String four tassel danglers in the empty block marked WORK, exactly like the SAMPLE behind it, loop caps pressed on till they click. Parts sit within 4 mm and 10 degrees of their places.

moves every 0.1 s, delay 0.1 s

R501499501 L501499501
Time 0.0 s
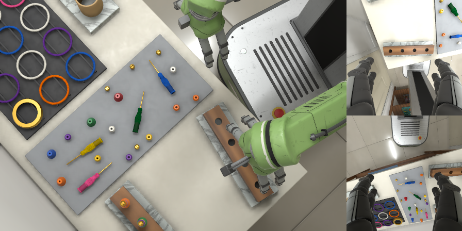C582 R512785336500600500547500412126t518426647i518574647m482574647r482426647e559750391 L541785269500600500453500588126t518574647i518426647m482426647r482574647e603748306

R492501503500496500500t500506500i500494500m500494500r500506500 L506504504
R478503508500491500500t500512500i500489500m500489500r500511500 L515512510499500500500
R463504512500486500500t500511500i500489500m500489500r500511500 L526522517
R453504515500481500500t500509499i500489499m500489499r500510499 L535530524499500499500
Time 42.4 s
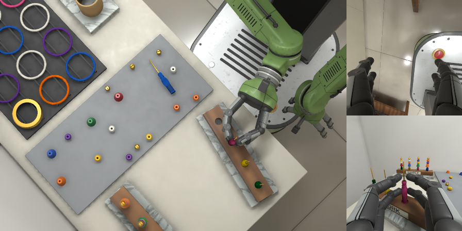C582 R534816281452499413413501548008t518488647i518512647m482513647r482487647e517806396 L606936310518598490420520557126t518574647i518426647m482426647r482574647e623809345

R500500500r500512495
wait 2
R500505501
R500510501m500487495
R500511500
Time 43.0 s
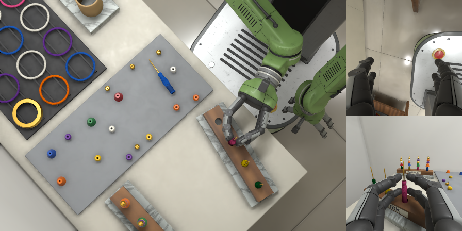C582 R534817281452499413413501548008t518488647i518512647m482513647r482487647e518806396 L606936310518598490420520557126t518574647i518426647m482426647r482574647e623809345

R500509500
R500505500
Rr500513495
hold
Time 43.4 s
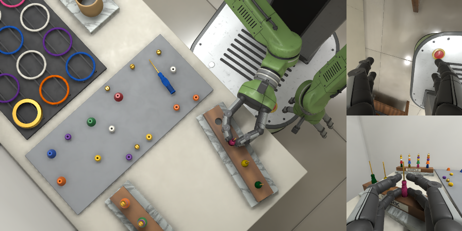C582 R534821281452499413413501548008t518488647i518512647m482513647r482487647e518807395 L606936310518598490420520557126t518574647i518426647m482426647r482574647e623809345

hold
Rt500494500i500506500m500493496r500507496
Rt500492500i500508500m500497497r500503497
Rm500498497r500502497
Rm500499497r500501497
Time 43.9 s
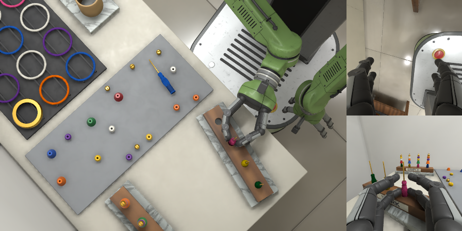C582 R534821281452499413413501548021t518481647i518518647m482514645r482487645e518807395 L606936310518598490420520557126t518574647i518426647m482426647r482574647e623809345

Rm500500498r500500498
Rm500501499r500499499
R503497505m500501500r500498500
R507491514m500502501r500497501
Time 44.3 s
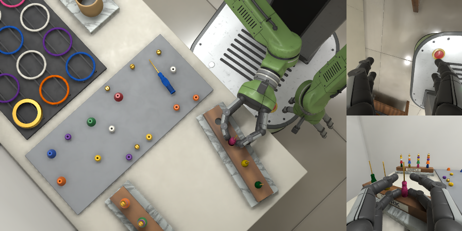C582 R535820282452499412412501548024t518480647i518520647m482515644r482485644e518807396 L606936310518598490420520557126t518574647i518426647m482426647r482574647e623809345

R507487517500500498500m500504502r500495502
R503486513501500496500m500505502r500496502
R494488512502501487500r500497502
R483493515504503473500m500502501
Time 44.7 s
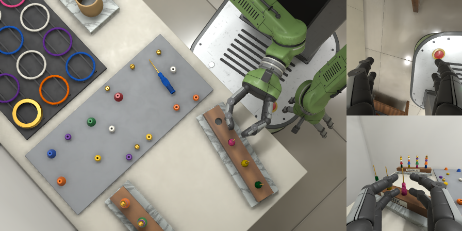C582 R536815288452505413413508549024t518480647i518520647m482519646r482481646e513805399 L606936310518598490420520557126t518574647i518426647m482426647r482574647e623809345

R474497519506506462500
R470498521507509457500
R469499522508513456500
R469500523509518456500
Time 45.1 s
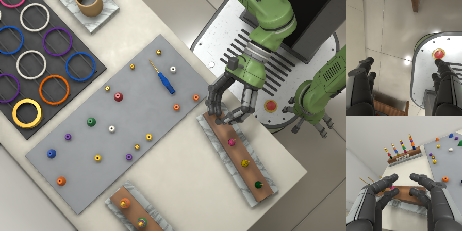C582 R523815297456543421439550562024t518480647i518520647m482520647r482480647e510799410 L605936310518598489420520557126t518574647i518426647m482426647r482574647e623809345

R470501522510521458500
R470502521512524460500
R470502521513527463500
R469502520515530466500
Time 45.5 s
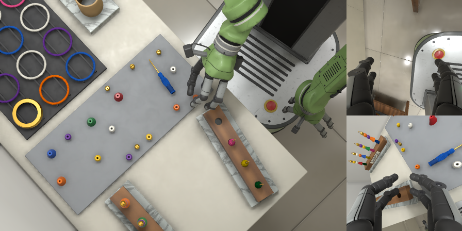C582 R510817307470578445499557582024t518480647i518520647m482520647r482480647e524797412 L606935310518598489420520557126t518574647i518426647m482426647r482574647e623809345

R468503520517532469500
R468504520519534472500
R469505519520534476500
R472507517519532481500
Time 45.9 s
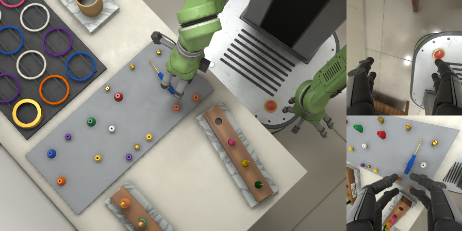C582 R497819317489597479558523578024t518480647i518520647m482520647r482480647e529792394 L606936310518598489420520557126t518574647i518426647m482426647r482574647e623809345

R478510514517526487500
R485513510513519492500e493482484 Le500501500
R491513506508511497500e496490492
R496511503503504499500
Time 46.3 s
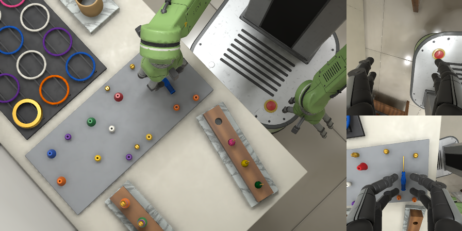C582 R491824322500600499580500559024t518480647i518520647m482520647r482480647e526785386 L605936310518598490420520557126t518574647i518426647m482426647r482574647e623809345

R499508501
R500505501500500501500
hold
R500501500
